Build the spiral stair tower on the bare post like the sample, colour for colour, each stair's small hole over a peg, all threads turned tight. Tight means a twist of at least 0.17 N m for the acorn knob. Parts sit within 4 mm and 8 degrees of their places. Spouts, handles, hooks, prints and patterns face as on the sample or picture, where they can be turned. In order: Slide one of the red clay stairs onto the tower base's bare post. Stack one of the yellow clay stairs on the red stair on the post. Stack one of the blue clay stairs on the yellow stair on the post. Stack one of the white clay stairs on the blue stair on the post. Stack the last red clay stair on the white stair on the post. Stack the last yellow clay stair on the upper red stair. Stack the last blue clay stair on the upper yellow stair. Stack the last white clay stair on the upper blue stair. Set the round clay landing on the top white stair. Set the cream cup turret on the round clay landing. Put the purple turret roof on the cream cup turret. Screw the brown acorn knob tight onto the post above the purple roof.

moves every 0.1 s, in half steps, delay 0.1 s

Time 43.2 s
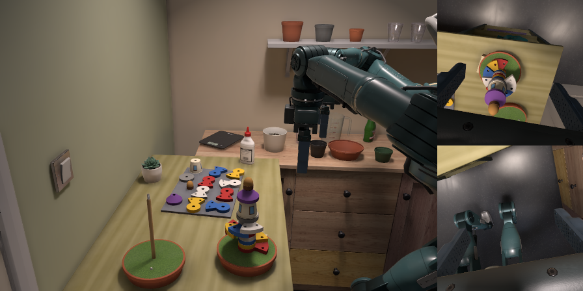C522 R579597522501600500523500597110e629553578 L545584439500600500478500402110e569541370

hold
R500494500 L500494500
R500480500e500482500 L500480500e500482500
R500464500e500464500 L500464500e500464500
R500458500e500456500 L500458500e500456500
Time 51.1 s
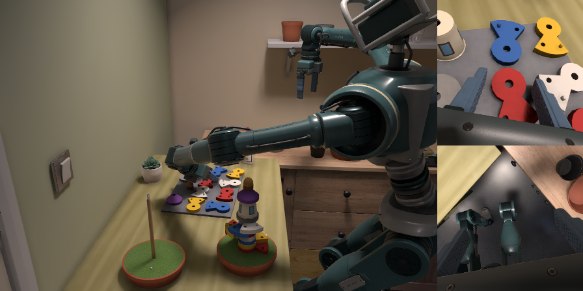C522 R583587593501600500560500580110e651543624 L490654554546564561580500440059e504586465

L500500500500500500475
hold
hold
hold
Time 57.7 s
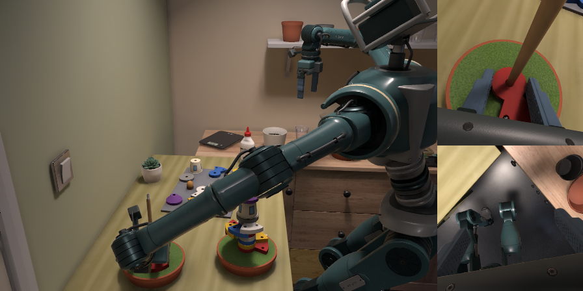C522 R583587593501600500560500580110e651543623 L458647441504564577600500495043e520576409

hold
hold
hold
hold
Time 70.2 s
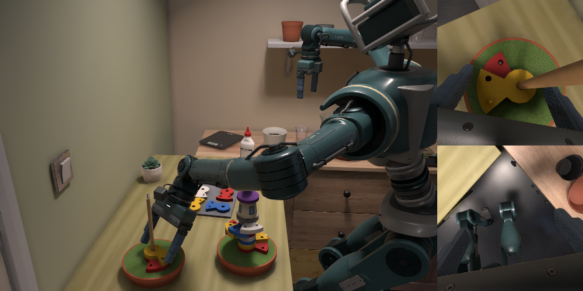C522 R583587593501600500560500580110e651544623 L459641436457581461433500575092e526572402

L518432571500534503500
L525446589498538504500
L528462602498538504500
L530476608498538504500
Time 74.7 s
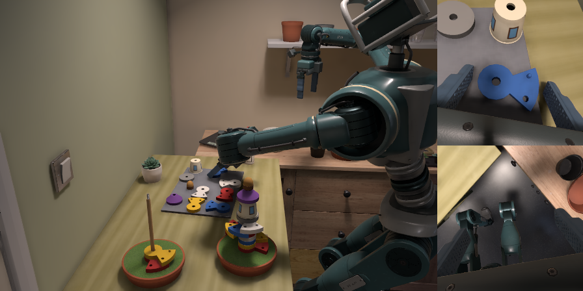C522 R583587593501600500560500580110e651544623 L496654570442574533550500587092e509593482

L500500500500500500475
hold
hold
hold
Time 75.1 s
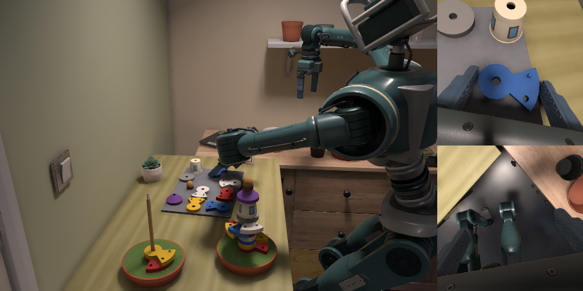C522 R583587593501600500560500580110e651544623 L496654570442574533550500587077e509593482

hold
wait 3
L497486500
L495470497500502500500
L487446488500506500500
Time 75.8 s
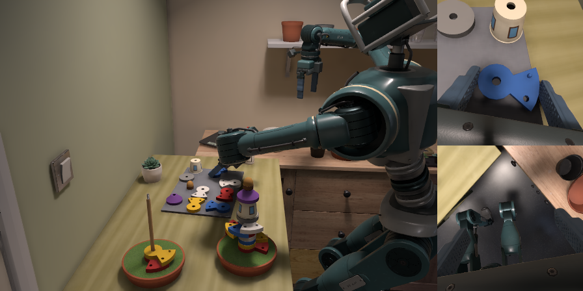C522 R583587593501600500560500580110e651544623 L496653570442574533550500587076e509593482

L478428474500512500500e475454455
L471418456500514500500e472444432
L467422442500516500500e476446418
L463430432500516500500
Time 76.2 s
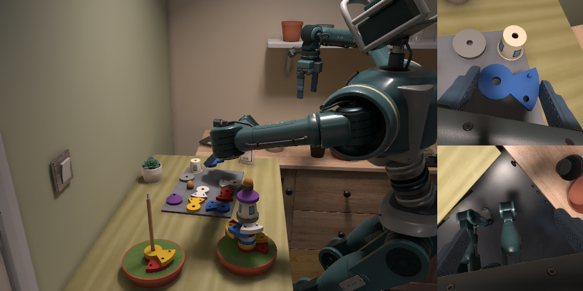C522 R583587593501600500560500580110e651544623 L492639565444574538556500583076e504584473

L463438424500516500500
L462444417500518500500
L461448413500518500500
L462454412500518500500
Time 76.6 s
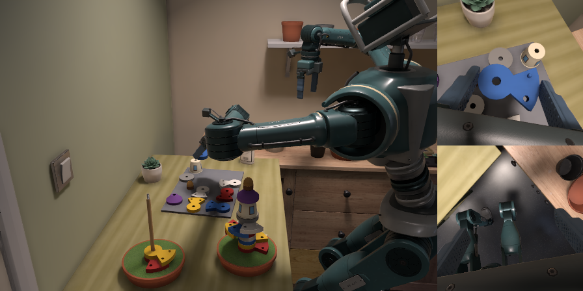C522 R583587593501600500560500580110e651544623 L484626548450574544566500575076e502576451

L464460410500518500500
L462462409500518500500
L464464407500518500500
L464468405500518500500
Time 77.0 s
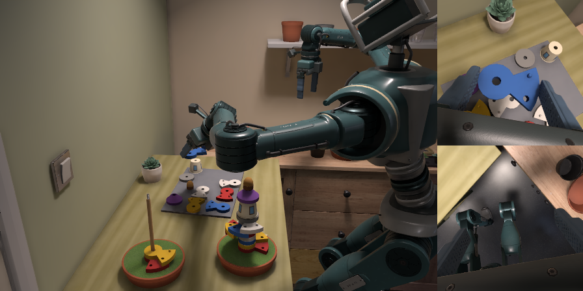C522 R583587593501600500560500580110e651544623 L477616529456574551576500565076e509571427

L464470405500518500500
L464472402498518501500
L467474402498518501500
L466476401500518500500
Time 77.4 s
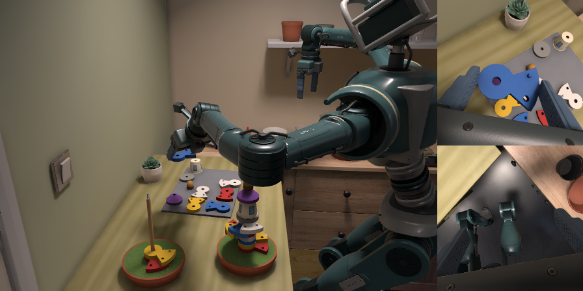C522 R583587593501600500560500580110e651544623 L469610508463574556584500555076e520570409

L467478402500520500500
L469480401498520501500
L470480399498520501500
L470480399500520500500
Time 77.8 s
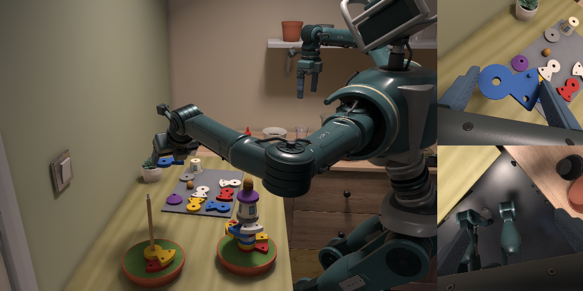C522 R583587593501600500560500580110e651544623 L463605487471574560590500543076e530569399

L470484399500520500500
L472484398498518501500
L475486398498518501500e503504495
L478488409500518500500e497504503
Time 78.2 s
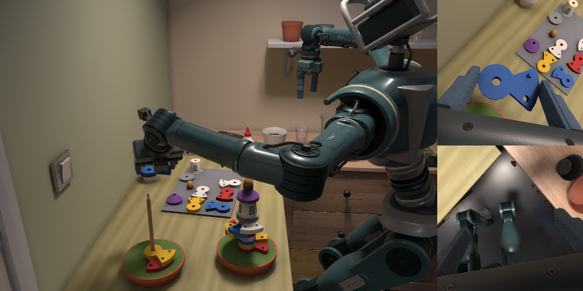C522 R583587593501600500560500580110e651544623 L457601465480574564595500530076e534569396

L481490425500514500500e492502506
L486492446498510501500e492498506
L491496468498506501500e494500505
L496498485
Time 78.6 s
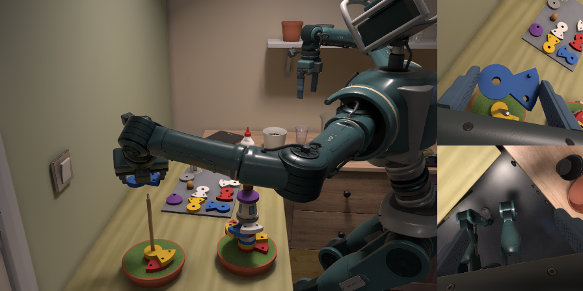C522 R583587593501600500560500580110e651544623 L453599447487574566598500519076e533569397

hold
hold
hold
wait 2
L500502500
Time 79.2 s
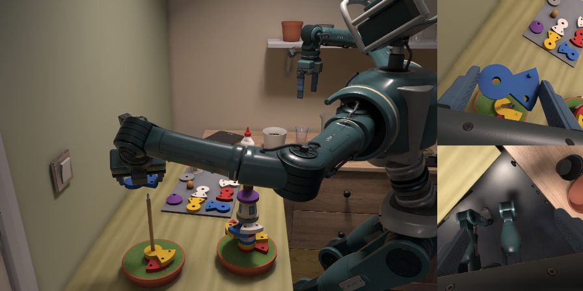C522 R583587593501600500560500580110e651544623 L453599446487574566598500518076e532570397

hold
hold
hold
L512500495
L525502487
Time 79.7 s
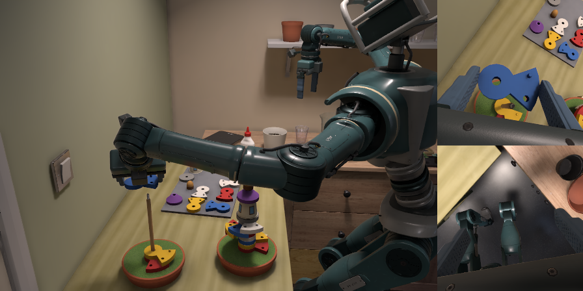C522 R583587593501600500560500580110e651544623 L453599446487574566598500518076e532570397

L536506478
L540512477
L530518483502502499500
L514522491
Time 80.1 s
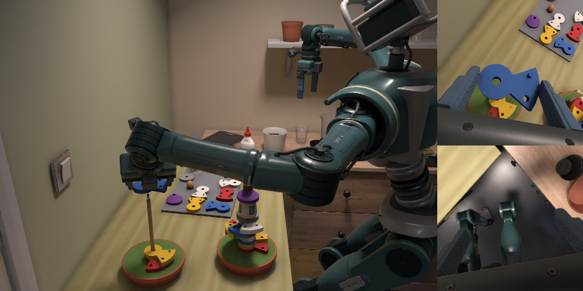C522 R583587593501600500560500580110e651544623 L461601442487574566598501519076e541570392

L502526499
L500530500
L500536500
L500548500
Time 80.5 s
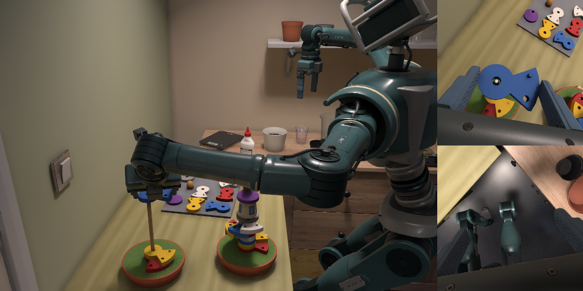C522 R583587593501600500560500580110e651544623 L461606442488574566598500518076e541570391

L500566500
L500582500
L500590500
L500588500
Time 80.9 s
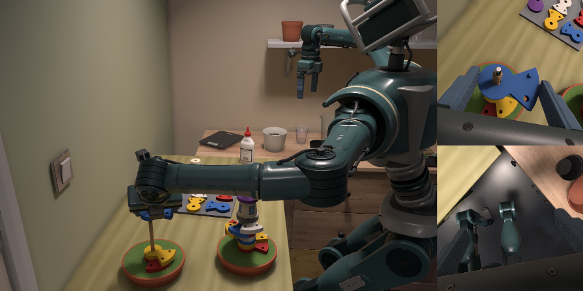C522 R583587593501600500560500580110e651544623 L461622442488574566598500518076e540570392

L499576498498498501500
L499560498
L500542500
L502528499
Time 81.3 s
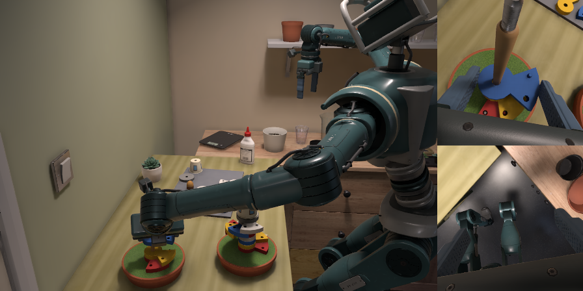C522 R583587593501600500560500580110e651544623 L461636442487574566598500518076e538570393

L500518500
L500514500
L500512500
L500510500
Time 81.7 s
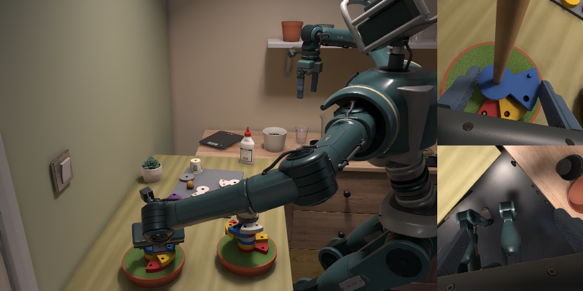C522 R583587593501600500560500580110e651544623 L461640442487574566598501518076e536571394

L500506500
L500504500500500500516
hold
hold
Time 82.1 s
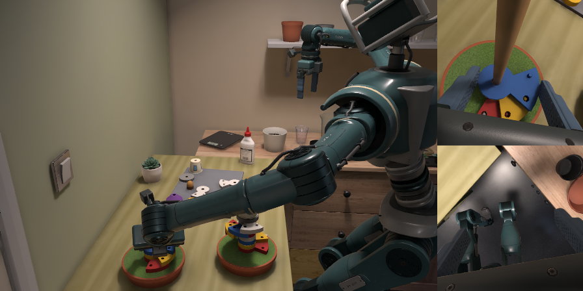C522 R583587593501600500560500580110e651544623 L461642442487574566598501518079e536571395

hold
hold
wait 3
L502498499
hold
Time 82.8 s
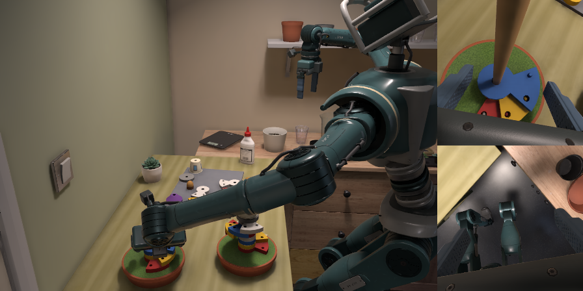C522 R583587593501600500560500580110e651544623 L461642442487574566598501518092e536571395

hold
hold
L498488501
L497470503
L492446506
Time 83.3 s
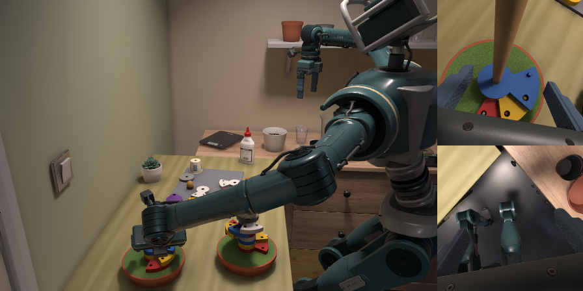C522 R583587593501600500560500580110e651544623 L461641442487574566598501518092e536571395

L486424514e505502493
L478412526e497502503
L473410539e483500511
L468416555e470498520
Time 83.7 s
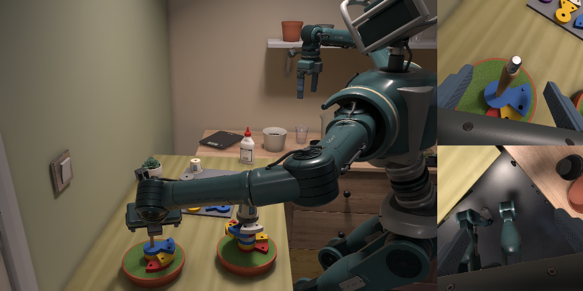C522 R583587593501600500560500580110e651544623 L458626445487574566598501519092e537571394

L467428570500500500467
L470446583
L475466594
L484484602
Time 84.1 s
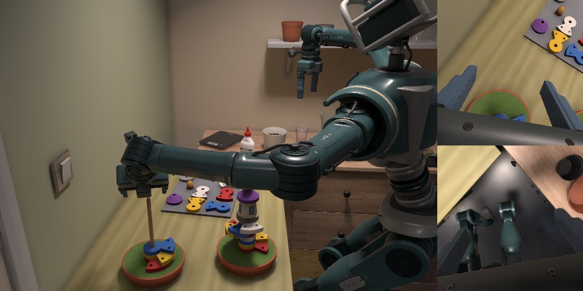C522 R583587593501600500560500580110e651544623 L452611458487575565598500519079e530570399

L495500606500502500500
L507516604499502498500
L514526601497500500500
Re500500500 L523534596497500500500e473496533
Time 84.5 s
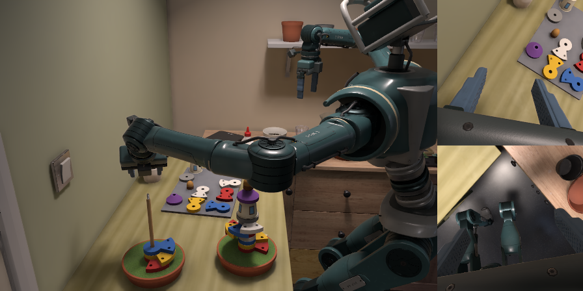C522 R583587593501600500560500580110e651544623 L450610481488575565598500518059e521571408

L532540594497502500500
L536542590496502501500
L542548585494502500500
L547550581496502498500
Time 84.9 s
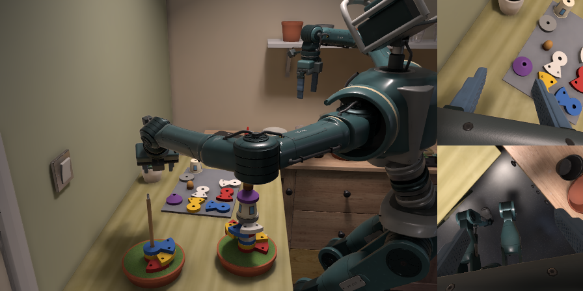C522 R583587593501600500560500580110e651544623 L456619501489577563599500517059e515571415

L552550577496502498500
L556552573
L559552570496500501500
L562552568494502500500
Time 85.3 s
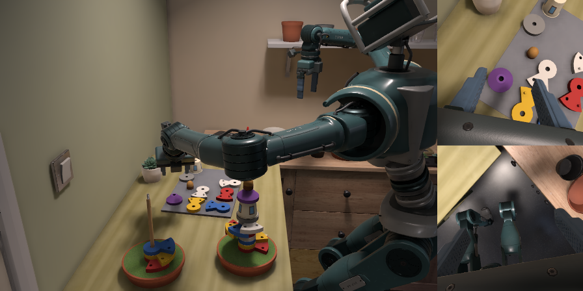C522 R583587593501600500560500580110e651544623 L466629518490579561599500516059e511573422

L564550564496502498500
L561546553496502498500e484506543
L554536543e487500534
L539522530497500500500
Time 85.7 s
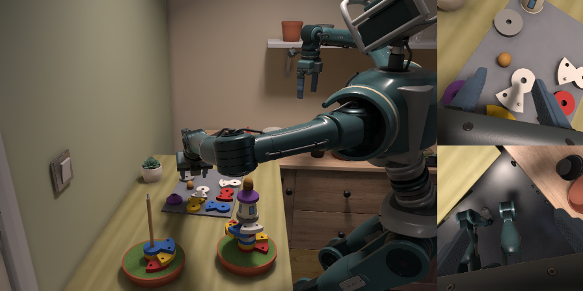C522 R583587593501600500560500580110e651544623 L479640531492581558599500514059e507575432

L525514518
L512504508
hold
hold
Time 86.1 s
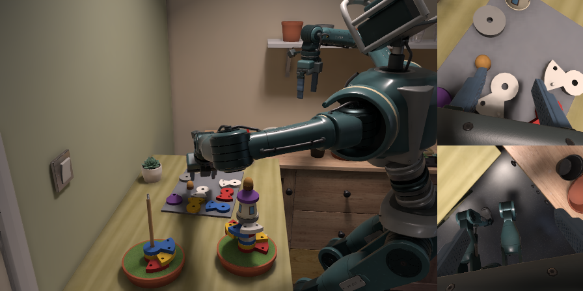C522 R583587593501600500560500580110e651544623 L485644536492582557599500515059e505575436

hold
L499508498
L497518497
L497530497
L499536498500498500500
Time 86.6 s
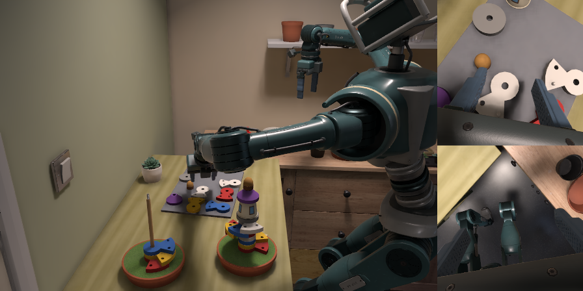C522 R583587593501600500560500580110e651544623 L485645536492582557599500514059e505576436

L499534498
L500528500
L498520501
L500514500
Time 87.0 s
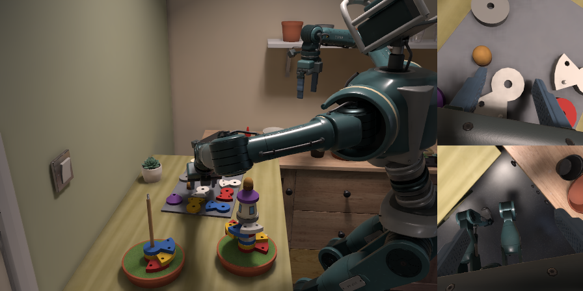C522 R583587593501600500560500580110e651544623 L485652536491582557599500515059e505579437

L500508500
hold
L500500500
L500500500500500500474
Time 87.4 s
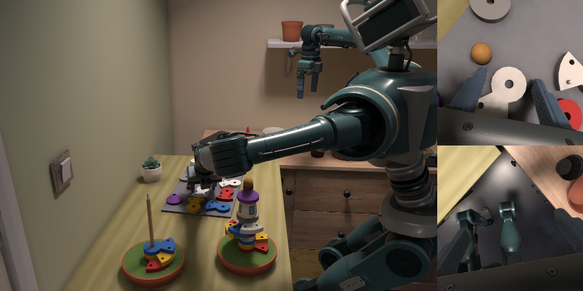C522 R583587593501600500560500580110e651544623 L485654536491582557599500515059e505580438

hold
hold
hold
hold
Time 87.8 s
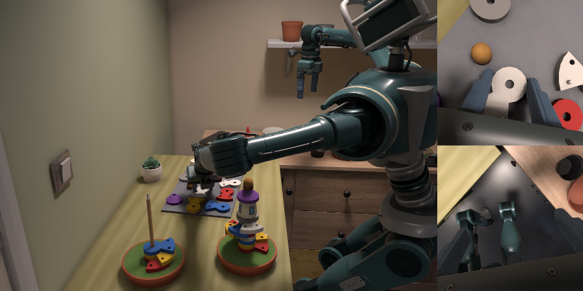C522 R583587593501600500560500580110e651544623 L485654536491582557599500515043e505580438

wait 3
L499486498500496500500
L496470495500490500500
L488446489500482500500
L485432482500472500500
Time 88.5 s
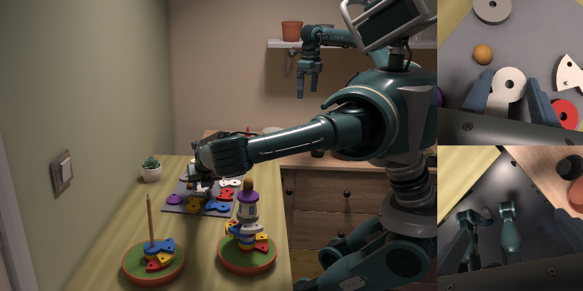C522 R583587593501600500560500580110e651544623 L484651535489582556598500519043e505578437

L480426473500466500500
L479432466500464500500
L476438462499462498500e510472471
L475444461500462500500
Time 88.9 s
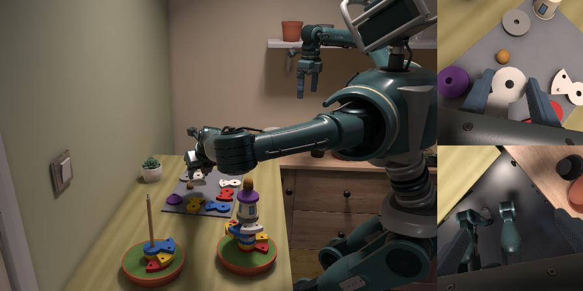C522 R583587593501600500560500580110e651544623 L480637530476582553591500541043e507574430

L474450457500462500500
L475454455500462500500
L475456455500462500500
L474462454499462498500
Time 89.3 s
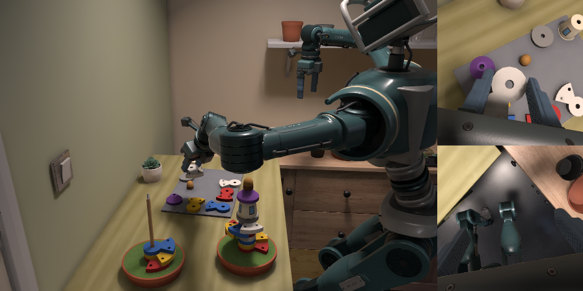C522 R583587593501600500560500580110e651544623 L475624520461582543574500567043e511569423

L474464454497462500500
L476466452498462501500
L477468451500462500500
L477470451500462500500
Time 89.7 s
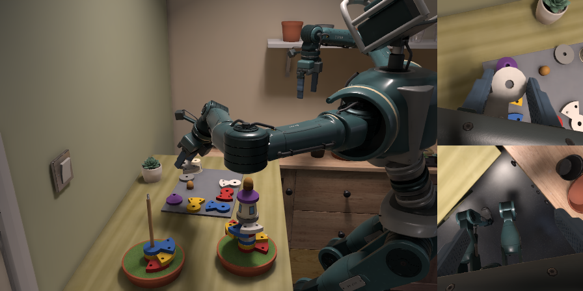C522 R583587593501600500560500580110e651544623 L470618511452582531555500584043e512568420

L477472451500462500500
L477474451500462500500
L477476451500462500500
L479478453500462500500
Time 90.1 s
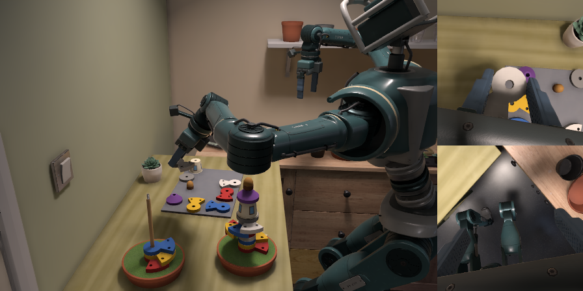C522 R583587593501600500560500580110e651544623 L465611499445582515526500596043e514567418

L480478451498462501500
L480478451497462500500e500488503
L480480451500462500500e500488503
L481482453500462500500
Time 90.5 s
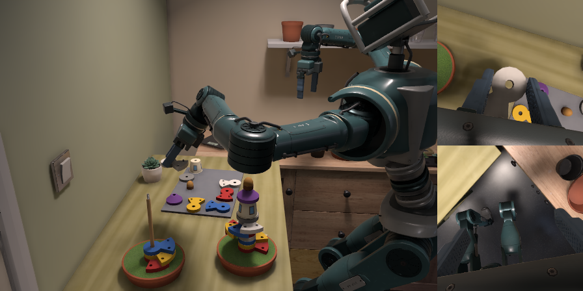C522 R583587593501600500560500580110e651544623 L461607489442582501502500600043e514566417

L483484452500462500500
L484486453500462500500
L484486453500462500500
L485486455500462500500
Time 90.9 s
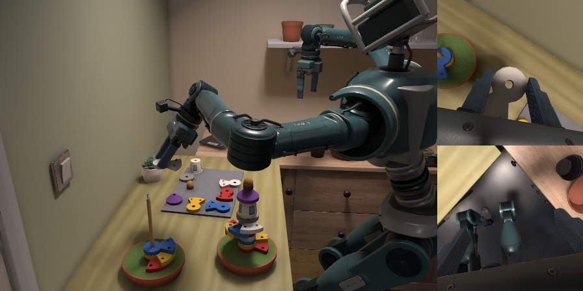C522 R583587593501600500560500580110e651544623 L457603478445582483470500595043e514565418

L485488455500462500500
L487488456498462501500
L487490456497462500500
L488492458500462500500
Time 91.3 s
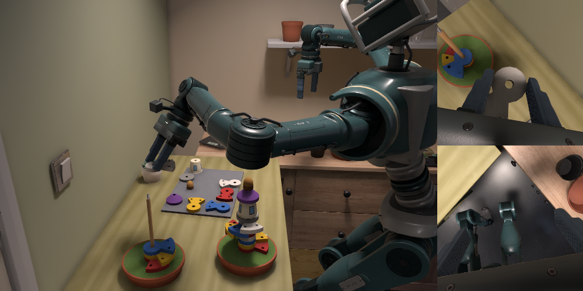C522 R583587593501600500560500580110e651544623 L455601469451582470448500585043e513564419

L491494458500462500500
L491494458500462500500
L492494460500462500500
L495496463500462500500
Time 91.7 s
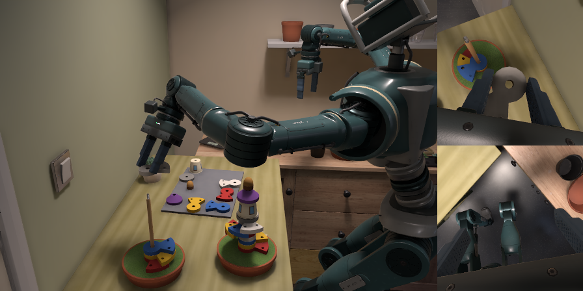C522 R583587593501600500560500580110e651544623 L453599460461582457426500567043e512564420

L496498464500462500500e496492508
L497500466500462500500
L498500470500466500500
L499502477498472501500
